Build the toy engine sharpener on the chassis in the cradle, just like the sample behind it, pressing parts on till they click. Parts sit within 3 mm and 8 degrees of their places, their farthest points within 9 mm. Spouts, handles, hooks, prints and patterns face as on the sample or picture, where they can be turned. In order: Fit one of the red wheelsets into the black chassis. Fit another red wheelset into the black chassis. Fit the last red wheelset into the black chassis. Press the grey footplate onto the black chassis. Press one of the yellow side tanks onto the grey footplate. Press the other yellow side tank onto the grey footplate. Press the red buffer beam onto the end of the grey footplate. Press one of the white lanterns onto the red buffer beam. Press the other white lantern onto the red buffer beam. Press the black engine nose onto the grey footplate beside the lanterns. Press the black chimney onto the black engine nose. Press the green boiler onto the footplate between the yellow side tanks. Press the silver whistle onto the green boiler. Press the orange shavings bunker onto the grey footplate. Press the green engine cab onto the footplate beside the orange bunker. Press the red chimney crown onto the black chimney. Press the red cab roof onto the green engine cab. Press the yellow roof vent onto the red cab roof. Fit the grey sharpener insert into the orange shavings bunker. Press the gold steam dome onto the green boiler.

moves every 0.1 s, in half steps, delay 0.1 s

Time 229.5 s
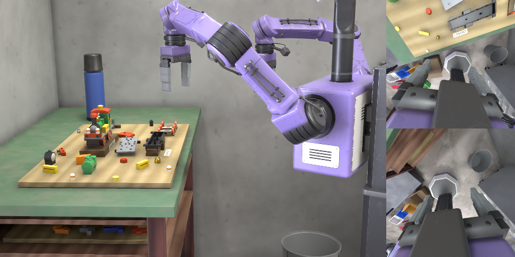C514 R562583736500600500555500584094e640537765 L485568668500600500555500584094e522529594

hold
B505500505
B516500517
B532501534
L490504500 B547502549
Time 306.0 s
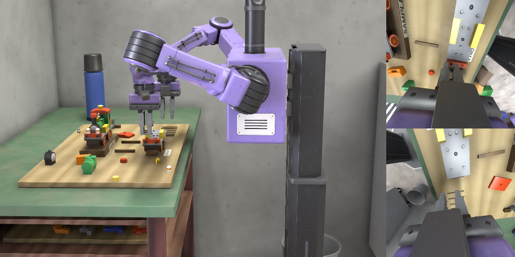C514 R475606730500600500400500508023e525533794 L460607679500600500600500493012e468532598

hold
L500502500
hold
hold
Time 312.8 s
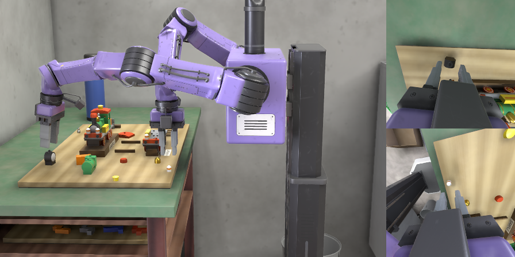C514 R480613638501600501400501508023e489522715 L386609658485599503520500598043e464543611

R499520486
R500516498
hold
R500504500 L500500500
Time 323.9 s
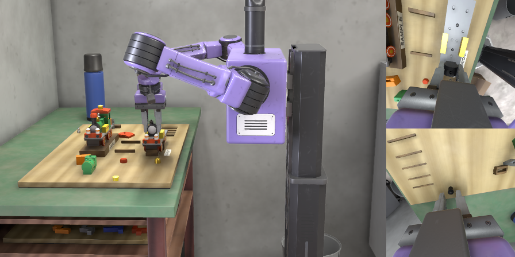C514 R456615780500600500400500508027e536550802 L464606685502599516600500492032e469533594

R500518500 L500510500500502502500
R500532500 L500516500
R500538500 L500516500
R500538500 L500516500
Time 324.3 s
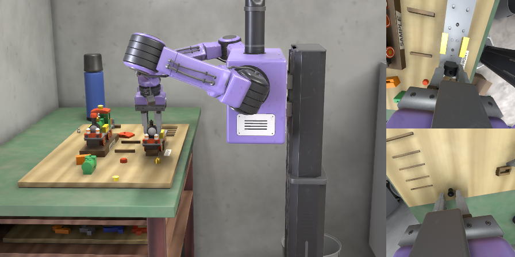C514 R456618780500600500400500508027e536551802 L464608685501599516600501491032e469533595

R500530500 L500514500e494514500
R500520500 L500516498
R500512500 L500518498
L500522500500500498500
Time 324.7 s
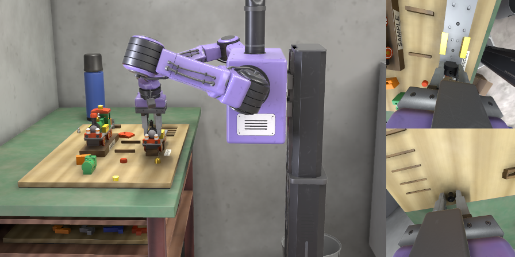C514 R456623780500600500400500508027e535551802 L464610685501599516600501491032e468535595

R498502500 L498520502
hold
R498500500500500500473
hold
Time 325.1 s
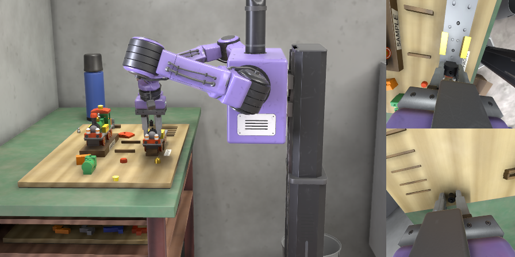C514 R456624780500600500400500508027e535551802 L464610685501599516600500491032e468536595

hold
L500520500
L500514500
L500506500
R498498502 L500498500
R498490500 L500494500
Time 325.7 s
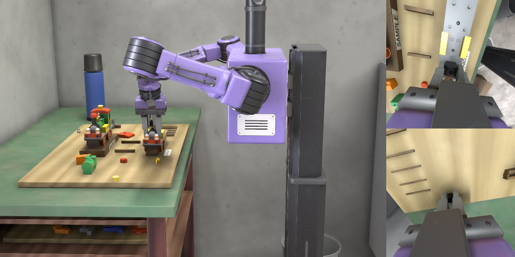C514 R456624780500600500400500508014e535551802 L464610685501599516600500491032e468536595

R500478500 L500492500
R500468500
R502470500
hold
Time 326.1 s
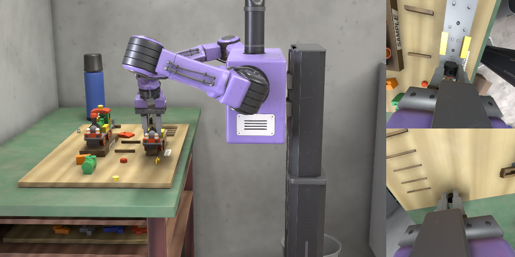C514 R456621780500600500400500508014e535551802 L464610685502599515600500491032e468535595

hold
hold
R500500500 L500504500
R500498496 L500506500
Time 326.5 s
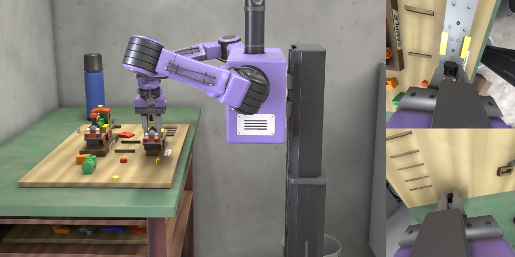C514 R456619780500600500400500508014e536551802 L464609685501599515600500491032e468535595

R501494484 L500506500
R502488468 L500504500500500500510
R505484436 L500502500500500500505
R507478406 L500498500
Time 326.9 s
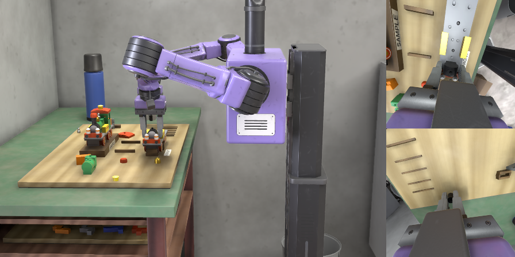C514 R456617777500600500400500508014e535550802 L464610685501599516600500491041e468535595

R510474381e461464484 L500484498
R512470373e455458478 L500466498
R512470371e449452472 L500452498
R512468373e444444465 L500448500
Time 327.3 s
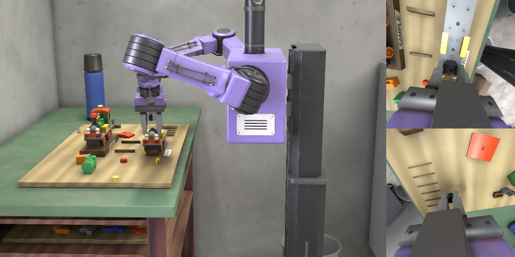C514 R458613757500600501400500508014e529544800 L464607685501599516600500491037e468534595

R512466373e442442457 L492454490498500500500
R512466373e439440449 L477464477
R510466371e439442441 L454478452496498500500
R510466371e437444433 L431488431494498500504
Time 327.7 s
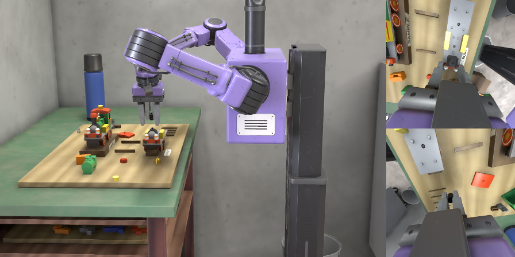C514 R460607735500600501400500508014e519533793 L462599683501599515600500491037e470531593

R510468371e438446427 L416500418490496500500
R510470371e440450421 L412508412490496500500
R510476371e442456415 L412514412490496500500
R510480371e444462411 L412518412490498502500
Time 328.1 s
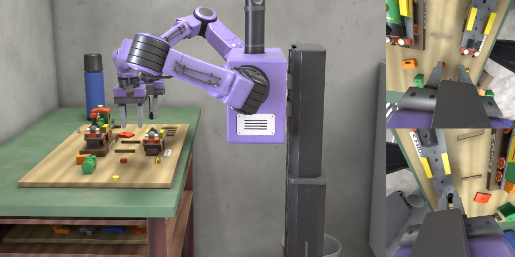C514 R462601712500600501400500508014e509523780 L448599668501599510600500494041e472533584

R510486371e447468406 L412522410490498502500
R510492377e451476406 L410526410490498502500
R507498404 L412528412490496500500
R503500434 L416528418490496500500e497530484
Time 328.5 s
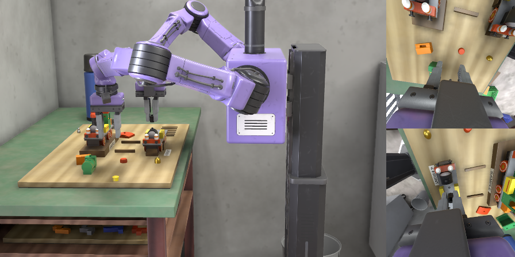C514 R464599691500600501400500508014e499517763 L432603652500600505600500495041e473537578

R500504466 L433526435e498522490
R499506486 L454524456494498502500e496520494
R500508498 L477520479
L492518492
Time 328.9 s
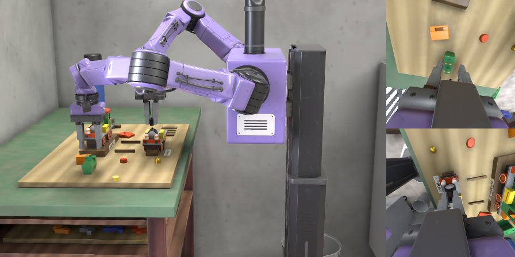C514 R464600684500600500400500508014e496516756 L421608641500600501600500496041e473541576

L498512498
R500500500 L500508500500500500500
hold
hold
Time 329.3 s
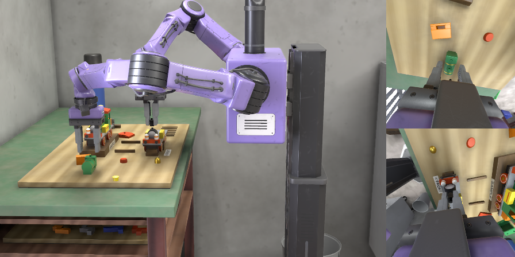C514 R464601684500600500400500508014e496516756 L420610641500600500600500497041e472542576

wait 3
R502504500 L502508500500502500500
R502508500 L502518502
R502512500 L502532500
R500512500 L500538500
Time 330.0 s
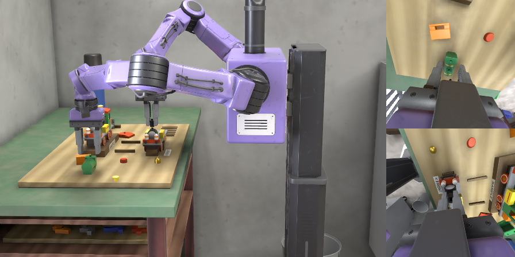C514 R464601684500600500400500508014e496516756 L421612641500600500600500496041e472543576

R500514502 L500538500
R500516500 L500530500
R502518500 L500520500
R502520500 L500512500
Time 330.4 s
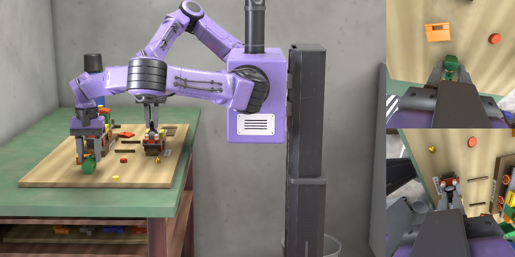C514 R464603684500600500400500508014e495517756 L421618641500600500600500496041e471545576

hold
L498504500500500500460
R500508502
R500500502
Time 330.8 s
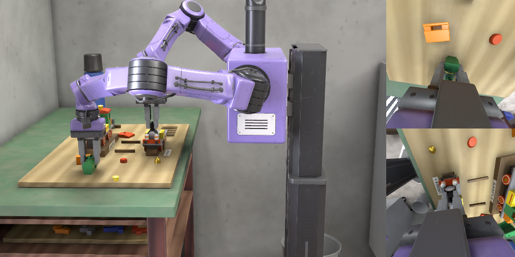C514 R464603684499600500400500508014e495517756 L421619641500600500600500496031e471546576

R500496502
R500492500 L498500500
R500492500 L498494500
L500484500
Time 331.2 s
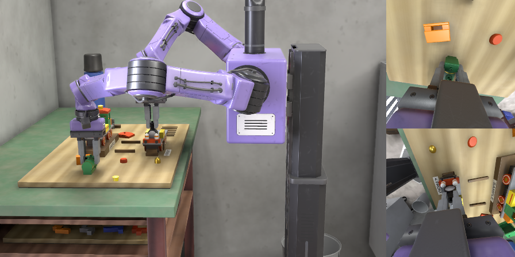C514 R464603684500600500400500508014e495517756 L421619641500600500600500496031e471546576

L500472500e504494496
L500466500
L500474500
L500486500
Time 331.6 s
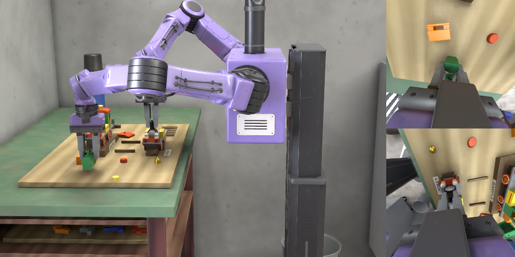C514 R464602684500600500400500508014e496517756 L420615641500600500600500496031e471545576

hold
hold
R500502500
R500506500
hold
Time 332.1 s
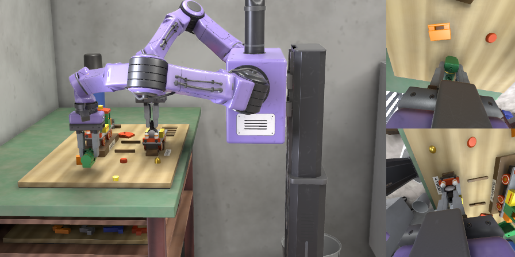C514 R464603684500600500400500508014e496517756 L420614641500600500600500496031e472544576

R500504500500500500510
R502500500500500500506
hold
hold
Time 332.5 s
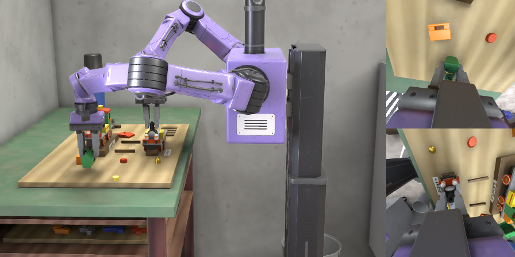C514 R464603684500600500400500508020e495517756 L420614641500600500600500496031e472544576

R500498500
R500488500
R500474500e506496506
R500460500e510492508
R498454502 L502498502
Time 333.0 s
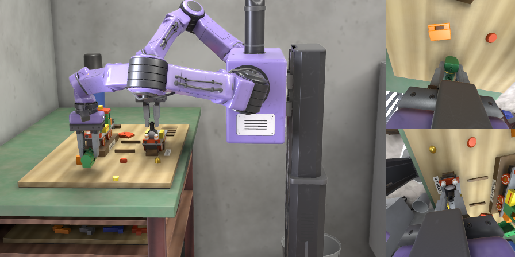C514 R464601684500600500400500508020e496516756 L420614641500600500600500496031e472544576

R492454508500498500500 L508490510
R481456521502494500500 L519478521
R460460542504486500500 L536466544
R439464561504482500503 L553458565500502500500
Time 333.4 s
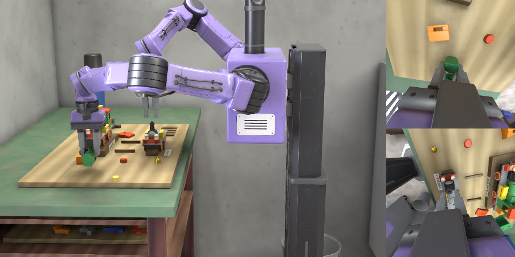C514 R463593686500600500400500507020e498514758 L421612642500600500600500496031e472543576

R426468574504478500500e498524532 L562450581e496466536
R420474580504476500500e495528530 L566446585e496464542
R420478578506476500500e493528526 L568442585e496460546
R420482578506476502500e491526520 L568442583500502498500e501456552
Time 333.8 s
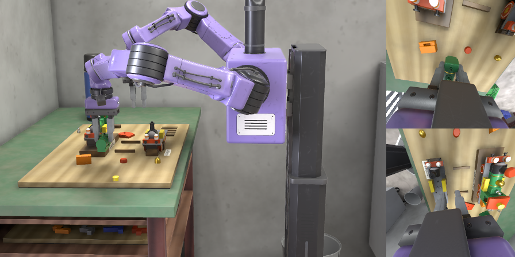C514 R451587697500600502400500495023e499518763 L431604655500600500600500495031e471537582

R420486578506476502500e489526517 L570442585e501456556
R420494580506476502500e487528513 L568444585e503458560
R420500580506476502500e482532509 L568448587e505460562
R420506578506476502500 L566454585500502500500
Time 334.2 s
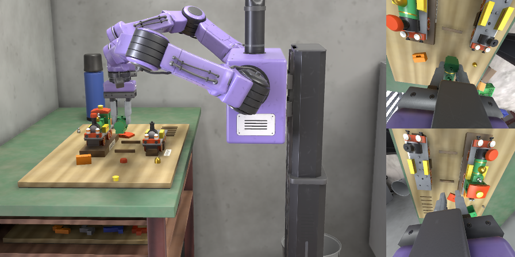C514 R437585711500600505402501480023e497522767 L443594670500600500600500494031e471529591

R420514576506476502500 L568464585
R420520576504476504500 L568474585
R420532578504476504500 L568488583e507482570
R418540578504476504500 L564498581502502500500e505492568
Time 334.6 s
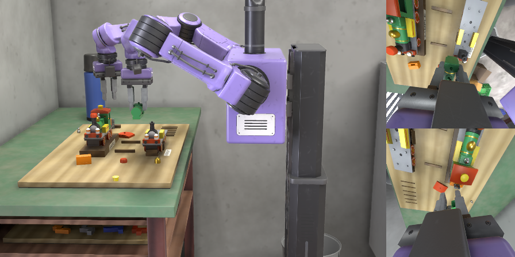C514 R423587724498600508406501466023e493529767 L455587685500600499600500493031e473523604

R418550578506476504500 L551514564
R416554576506476504500 L534526542
R418558576506476504500 L517542521
R418560574504476506500 L506552508
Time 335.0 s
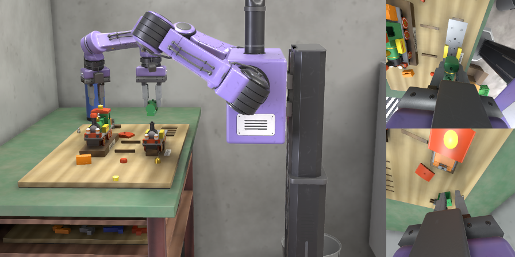C514 R408595739496599510412501452023e488537766 L465589697500600500600500492031e474522614

R417562572504476506500 L502550500
R419562570504476506500 L500536498
R437558557504482504500 L500518500
R456554538502488504500
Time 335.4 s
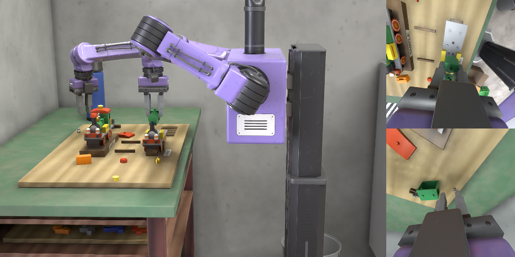C514 R394605752493599511420501440023e481548759 L465597698500600500600500492031e472524616

R477544517502494504500
R488536505
R496524498
R498516500
